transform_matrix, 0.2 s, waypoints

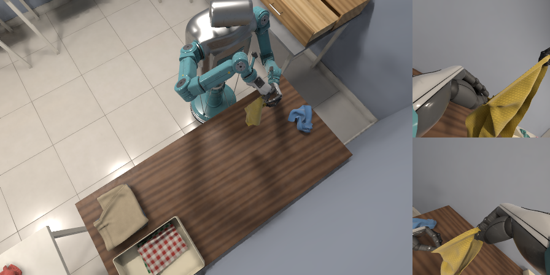R 517 -107 532, 13 23 -96, 97 18 17, 0, tips 14 43 124, 22 50 126, 6 49 126. L 511 -22 344, 18 -98 2, -97 -18 -13, 0, tips 11 -42 123, 22 -50 125, 3 -56 125. Base. Camera 783 -613 1487, -24 16 -96, 55 83 0
right matrix: -0.218 0.967 0.129 0.517 0.955 0.184 0.233 -0.107 0.202 0.174 -0.964 0.532; gripper: 0.000; thumb: 0.014 0.043 0.124; index: 0.022 0.050 0.126; middle: 0.006 0.049 0.126
left matrix: -0.130 -0.975 0.181 0.511 -0.003 -0.183 -0.983 -0.022 0.992 -0.128 0.021 0.344; gripper: 0.000; thumb: 0.011 -0.042 0.123; index: 0.022 -0.050 0.125; middle: 0.003 -0.056 0.125
base: 0.000 0.000 0.000

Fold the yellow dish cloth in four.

right matrix: -0.217 0.968 0.129 0.517 0.955 0.184 0.233 -0.108 0.202 0.173 -0.964 0.533; thumb: 0.019 0.075 0.108; index: 0.018 0.027 0.114; middle: 0.005 0.037 0.119
left matrix: -0.123 -0.976 0.182 0.512 0.023 -0.186 -0.982 -0.013 0.992 -0.116 0.046 0.340; gripper: 0.037; thumb: 0.015 -0.018 0.124; index: 0.021 -0.072 0.126; middle: 0.004 -0.074 0.125
